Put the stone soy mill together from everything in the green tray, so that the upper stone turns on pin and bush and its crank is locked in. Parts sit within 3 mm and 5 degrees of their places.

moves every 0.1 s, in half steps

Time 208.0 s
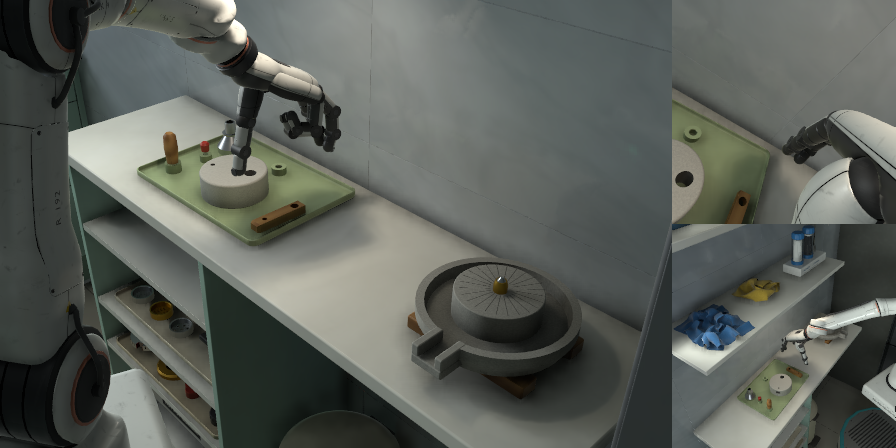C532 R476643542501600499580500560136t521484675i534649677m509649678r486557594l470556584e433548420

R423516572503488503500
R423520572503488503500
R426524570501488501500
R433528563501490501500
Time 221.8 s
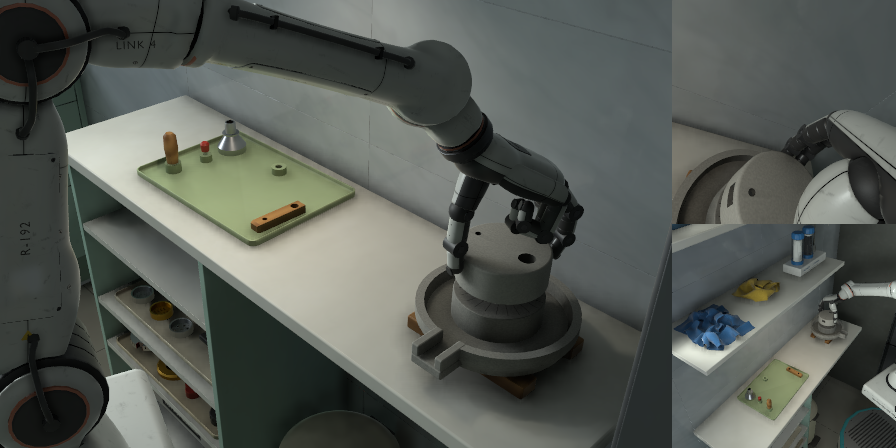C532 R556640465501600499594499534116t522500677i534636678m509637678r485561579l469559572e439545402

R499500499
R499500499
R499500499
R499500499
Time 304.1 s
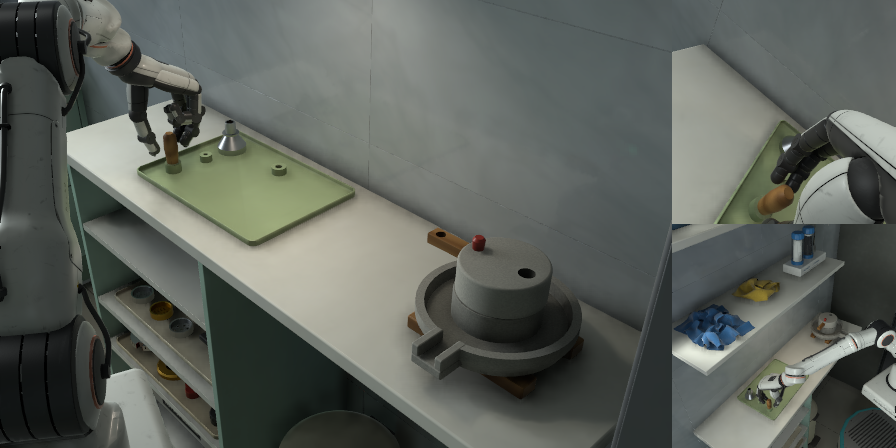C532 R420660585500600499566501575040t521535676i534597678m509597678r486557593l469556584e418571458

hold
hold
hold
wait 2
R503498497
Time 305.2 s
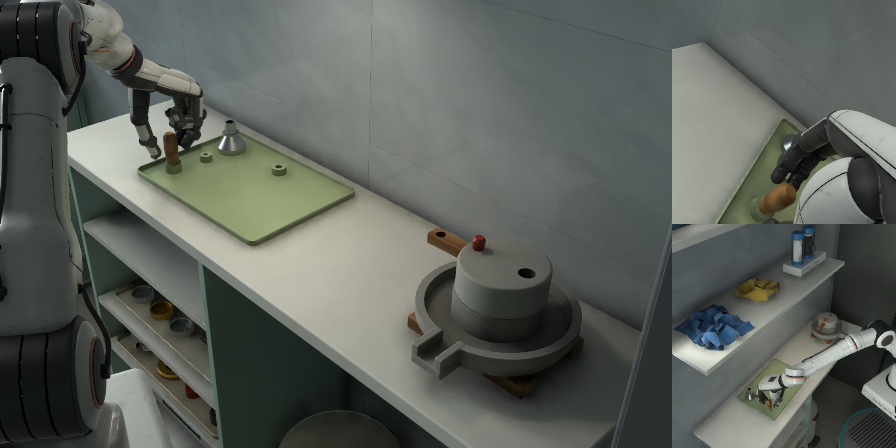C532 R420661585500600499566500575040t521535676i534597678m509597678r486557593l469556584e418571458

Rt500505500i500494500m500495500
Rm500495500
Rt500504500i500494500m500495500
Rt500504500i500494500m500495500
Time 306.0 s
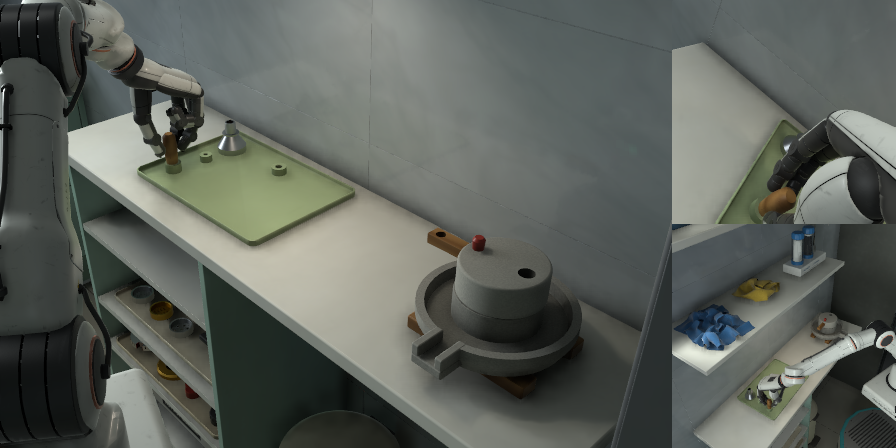C532 R420662585500600499566500575021t521543677i534585679m509586678r486557593l469556584e418571458

Rt501506499i499495499m500497499l501500500
Rt502521494i498490496m499492496r500500497l501500497
Rt503529491i498486495m499489494r500500496l501501496
R500496497t503527491r500500496
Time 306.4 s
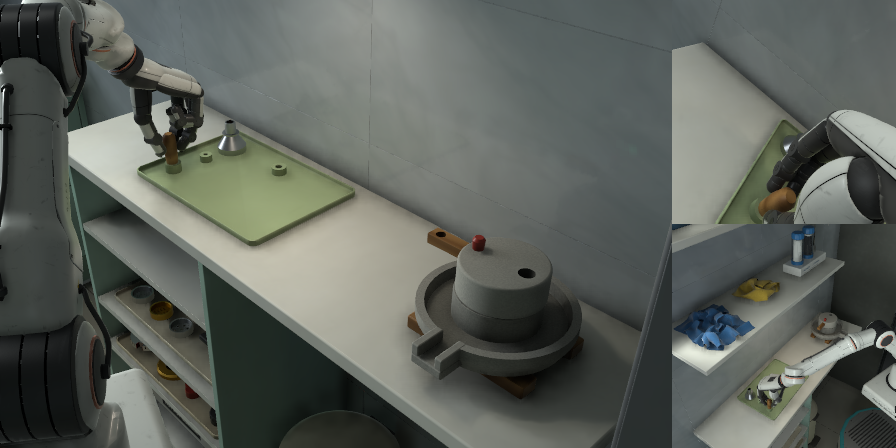C532 R420662585500600499566500575016t521545676i534583678m508583678r486557591l470556582e418571458

R501486499t503526491i497485495m500489495r500500496l501501496
R501474499r500500496
R502458496r500501496l501501497
R507446490r500501496l500501497
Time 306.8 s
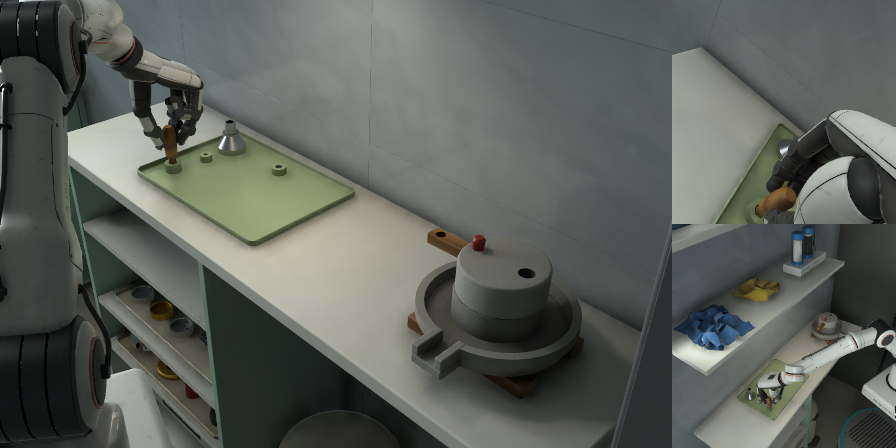C532 R420657585500600500566500575016t521546676i535583679m509583677r486557586l470557578e418570457

R525438477
R544438462r499501496l500501497
R563444444
R574452436t503529490i496483494m499487495r499501497l500501497
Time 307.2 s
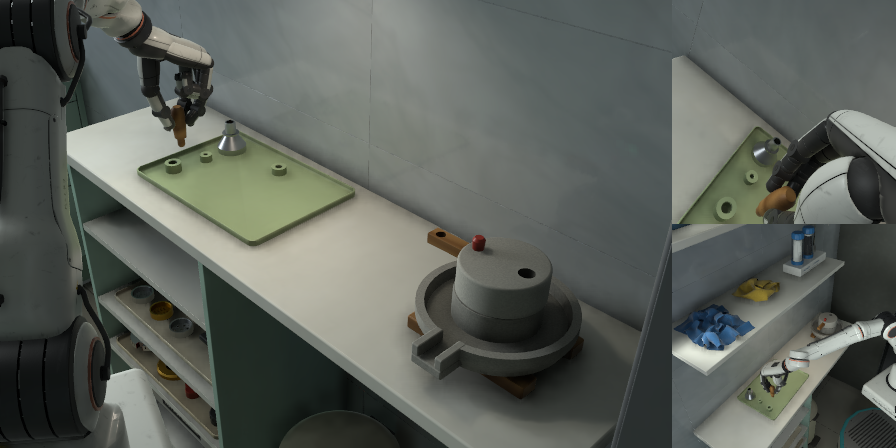C532 R427645579500600500566500575016t521546676i535583679m509583677r486558582l470558575e422562448

R580460430t503533488i496481493m499485494r500502498
R579466429t504536486i496479492m499484492
R582470429r500502499
R582472429i495480492
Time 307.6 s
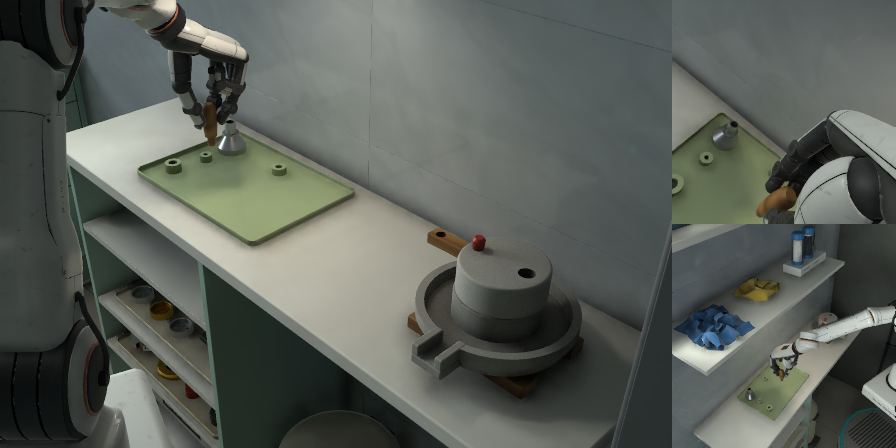C532 R447637563500600500566500575014t521547676i536581678m508583678r486560580l469559572e428552432

R583476428499502499500
R583476425
R582478426
R583480428
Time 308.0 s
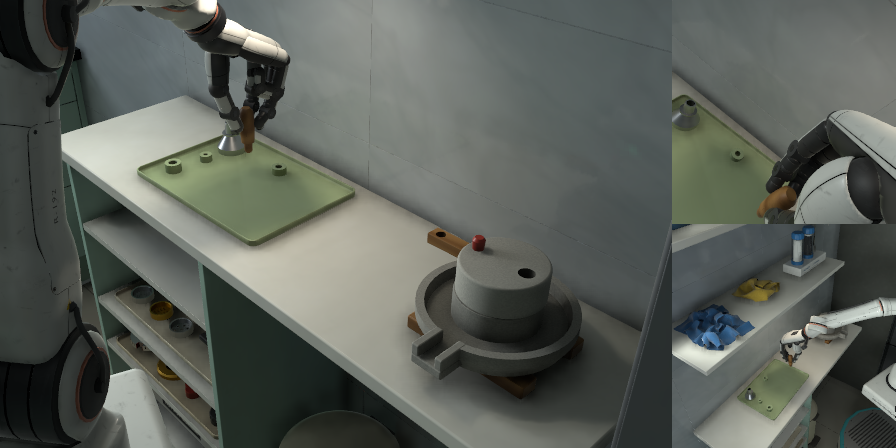C532 R465632547500600501567500575014t521547676i535582678m508583678r486561580l469559572e431547418

R585482426497502500500
R582484426
R582486426
R583486428
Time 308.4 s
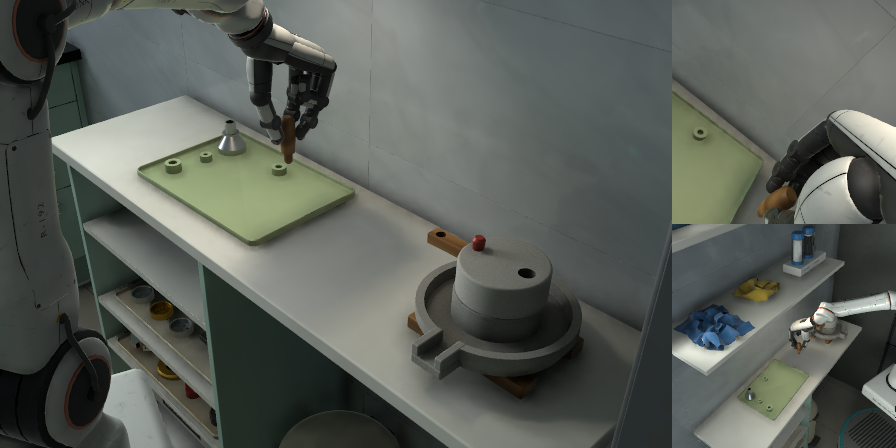C532 R483629531500600500567500574014t521547676i535582678m508583678r486561580l469559572e432545407

R583486428
R585488426499502499500
R583490425
R583490425
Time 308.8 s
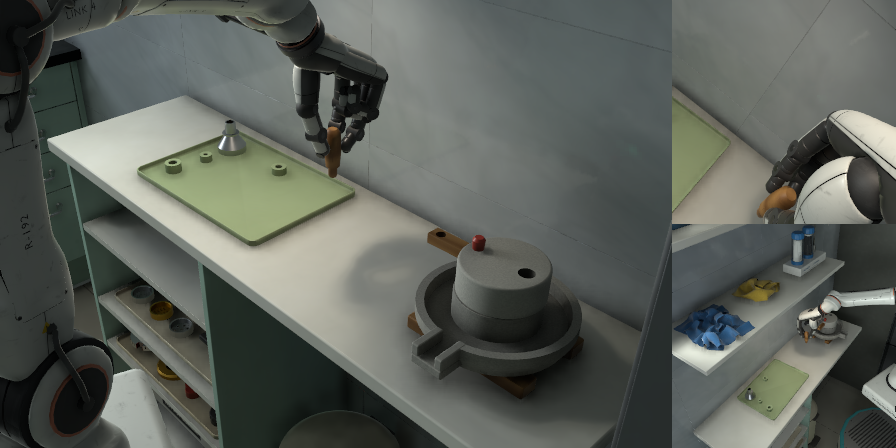C532 R501626516500600500567500574014t521547676i535582678m508583678r486561580l469559572e431545400

R583490425
R585494426
R585496426
R582496426499502499500
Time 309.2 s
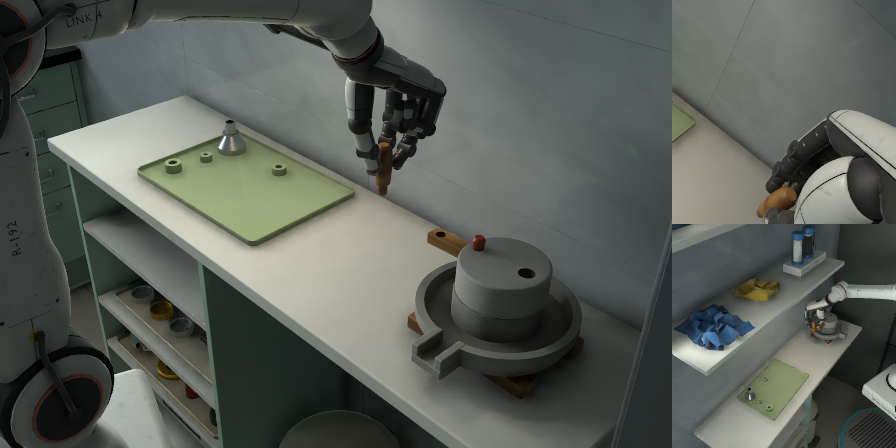C532 R520625500500600500567500574014t521547676i535582678m508583678r486561580l469559572e431545398

R577500430
R569502439
R555506451
R541508462
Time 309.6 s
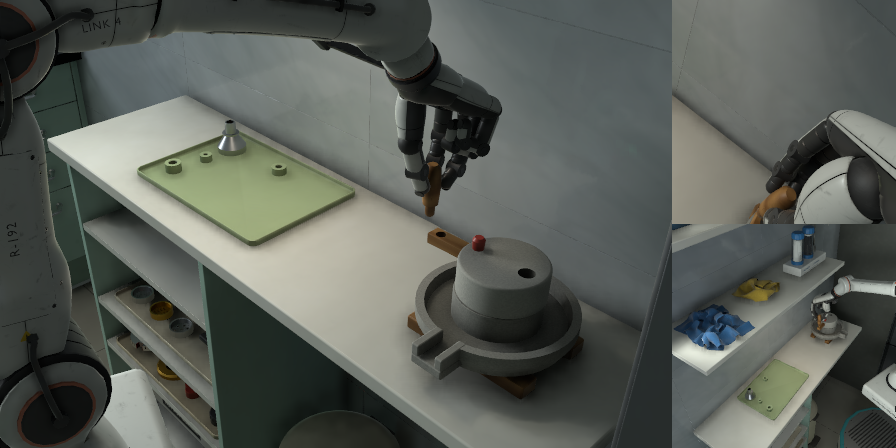C532 R534626488500600500568500573014t521547676i535582678m508583678r486561580l469559572e434545400

R522514480
R507514490t503535486i495479491
R500510497
hold
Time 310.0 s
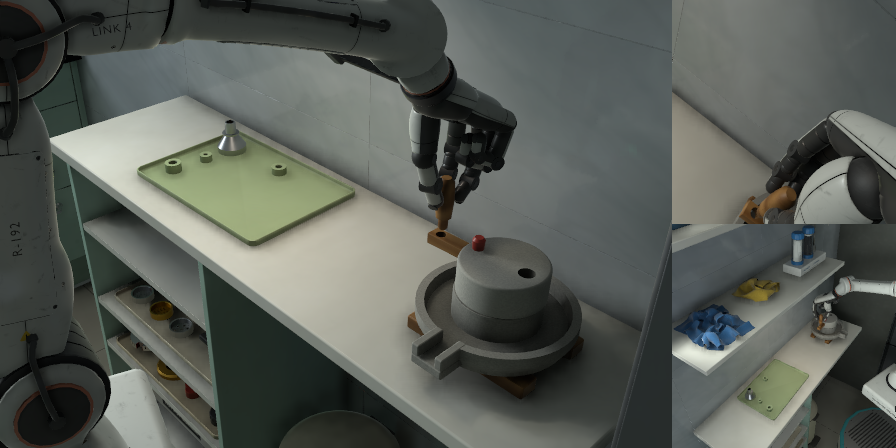C532 R538629484500600499568500573014t521547676i535582678m508583678r486561580l469559572e435545400

R499498499
hold
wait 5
R497500497
R496504498
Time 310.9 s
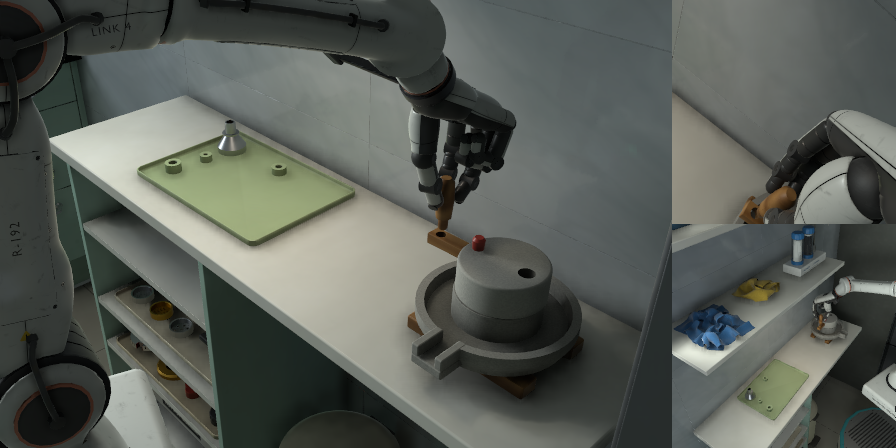C532 R538629484500600499568500573014t521547676i535582678m508583678r486561580l469559572e435545400

R496506498503500500500
R499506499
R499506499
R499508499
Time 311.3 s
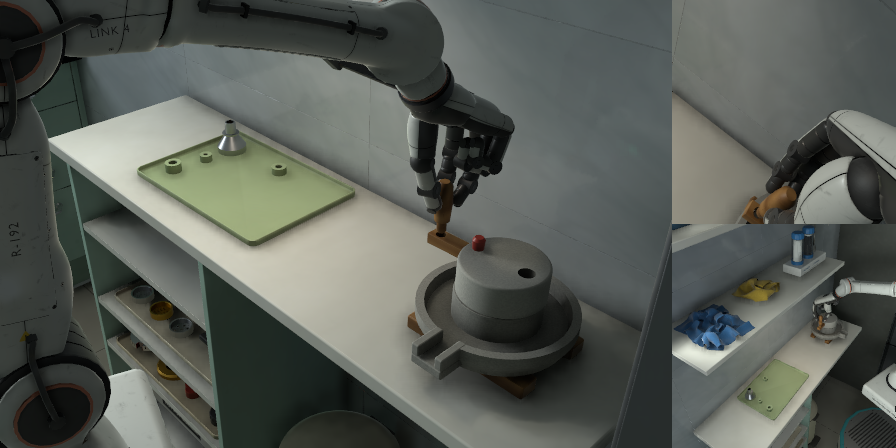C532 R538630484500600500568499573014t521547676i535582678m508583678r486561580l469559572e435545400

R499508499
R499508499
R499508499
R500508497
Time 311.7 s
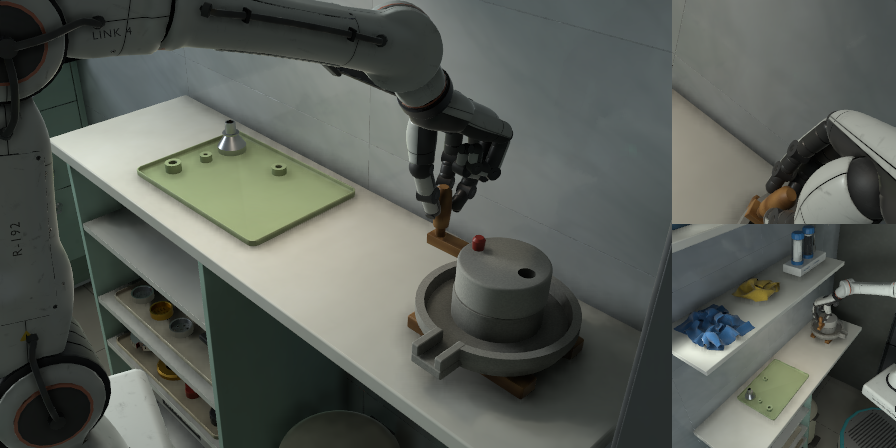C532 R538632484500600500568500573014t521547676i535582678m508583678r486561580l469559572e435545400

R500510497
R499508499
R499508499
R497508497
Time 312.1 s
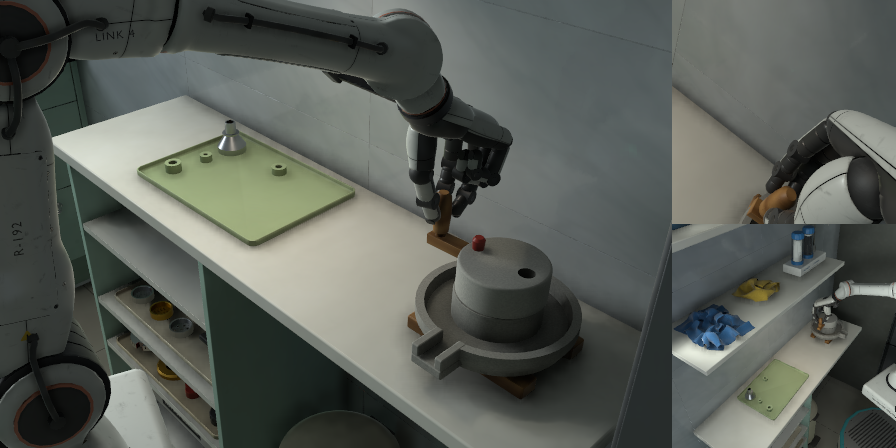C532 R538635484500600500568500573014t521547676i535582678m508583678r486561580l469559572e436545401

R497508497
R499508499
R499508499
R500508497
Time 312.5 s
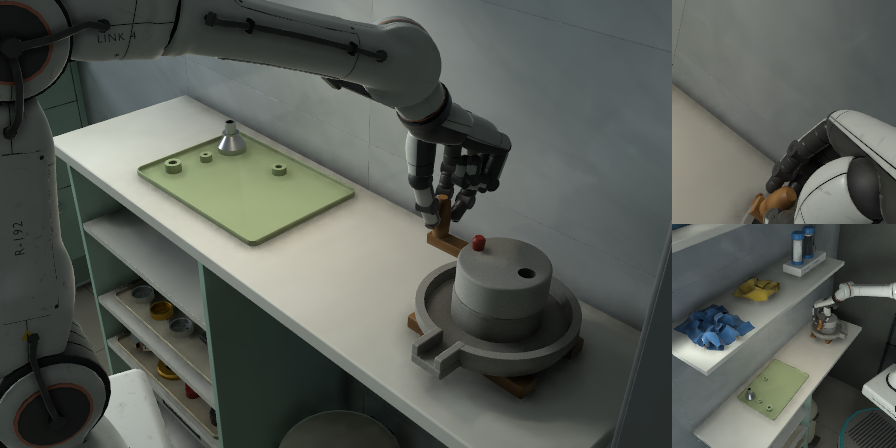C532 R538636484500600501568499573014t521547676i535582678m508583677r486561580l469559572e436545401

R500510497
R499498499
Ri494478491m501484493
hold
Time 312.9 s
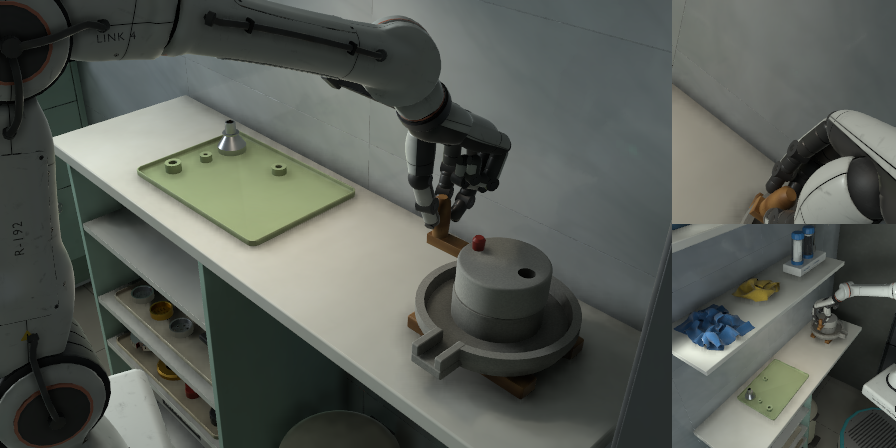C532 R538636484500600500568499573014t521547676i535582678m508583677r486561580l469559572e436545401

hold
hold
hold
R495500491
R489500485
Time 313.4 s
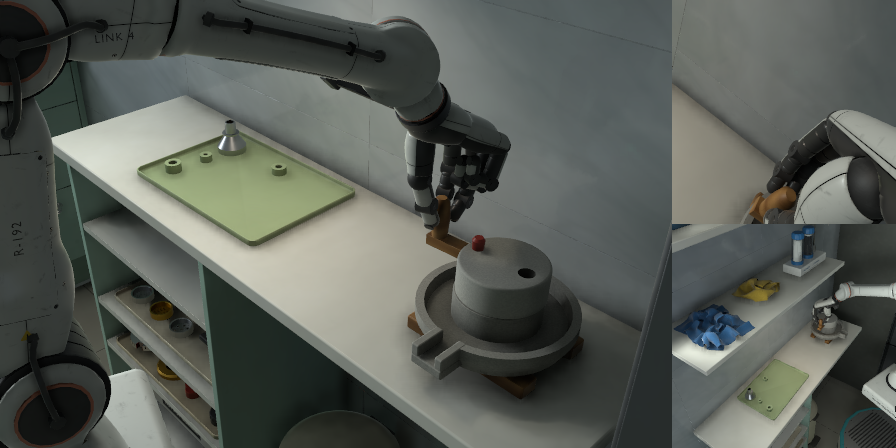C532 R537636484501600501568499573015t521546676i533582678m509584678r486561580l469559572e435545400

R481498477
R476498468
R475498458
R475498450
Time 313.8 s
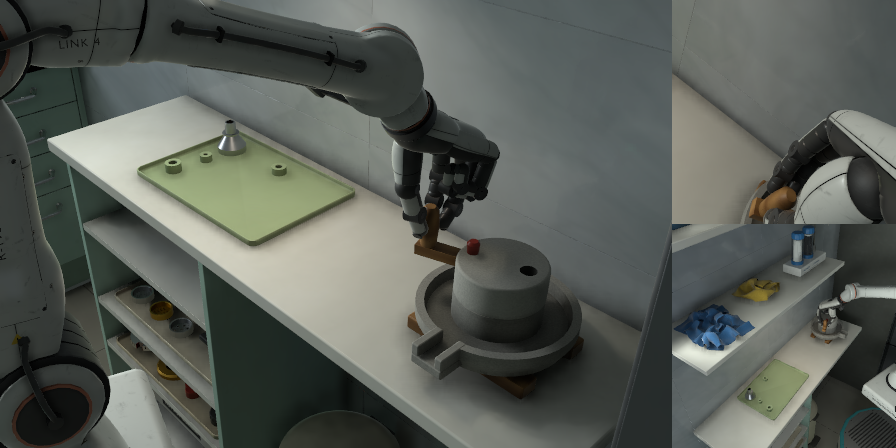C532 R532636477501600501568499573015t521546676i533582678m509584678r486561580l469559572e430545396

R476498443
R482498440
R491498440
R498498439
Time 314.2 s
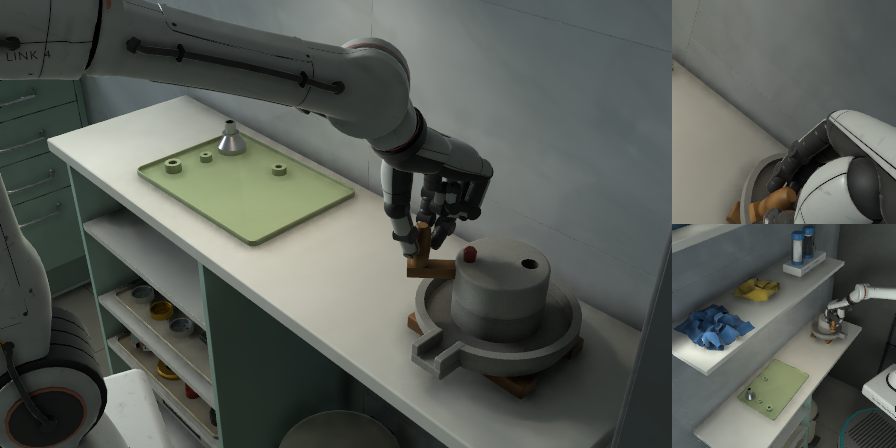C532 R529636465501600502568498573015t521546676i533583679m510584678r486561580l469559572e421545392

R506498439
R512500440
R520500440499500501500t504532488i497479491m499486493
R527500444t504535487i496477491m498484493
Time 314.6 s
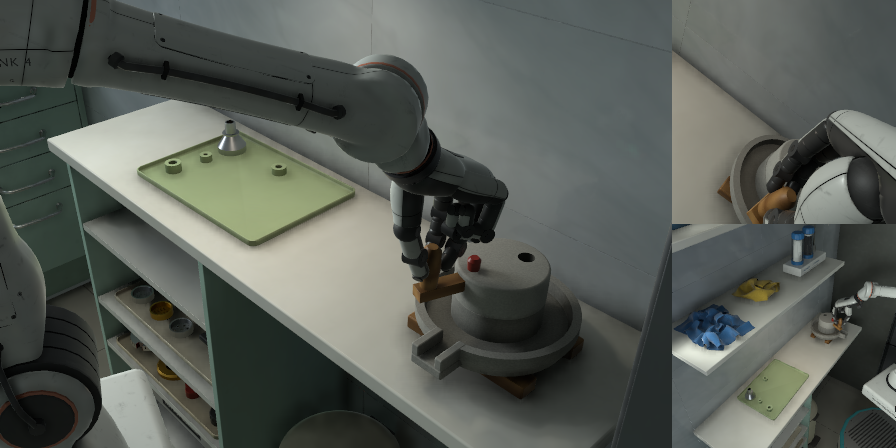C532 R532636452500600502568498573015t521546676i534582678m510584678r486561580l469559572e418545392

R533498447
R540498452t504535486m499484492
R545500458
R549500462
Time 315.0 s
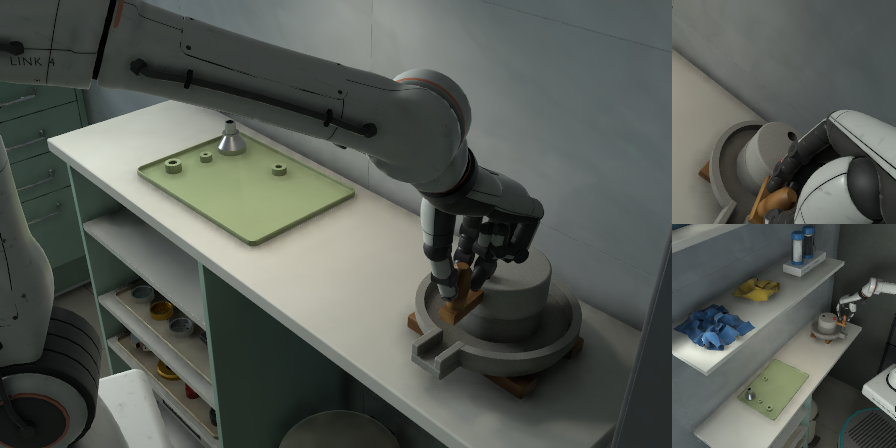C532 R540636443499600502568499573015t520546676i534582679m509584678r486561580l469559572e424545395

R553500469
R556500475
R559500484
R561500489
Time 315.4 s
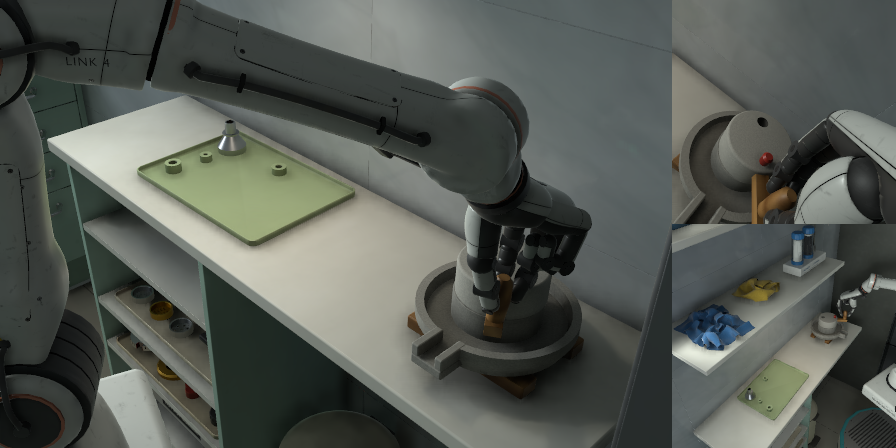C532 R552636438499600501568500573015t520546676i534582678m509584678r486561580l469559572e434545396

R561500498
R561500503
R559500513
R556500519t506536486i496479491
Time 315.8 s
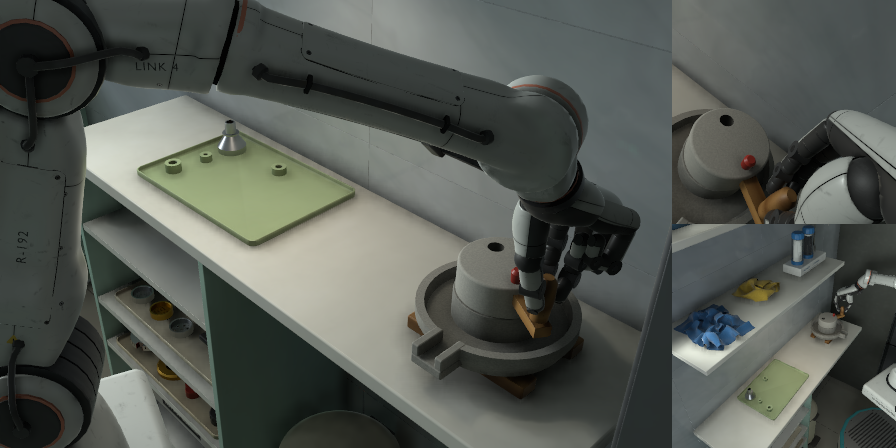C532 R565636439499600501568500573015t519546676i533581678m509584678r486561580l469559572e447546398

R552500526
R548500531
R540500531
R529500528
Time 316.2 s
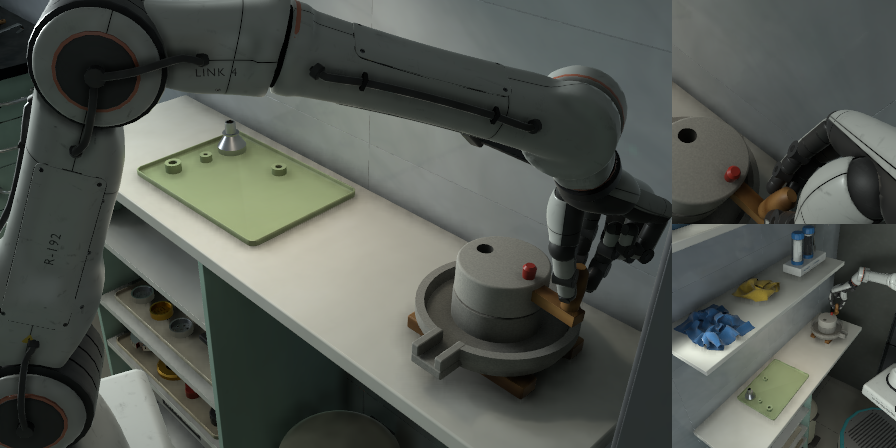C532 R575636445499600500568501573015t519546676i534581678m509584678r486561580l469559572e457549400

R519500523
R511500517
R505500509t508536486
hold
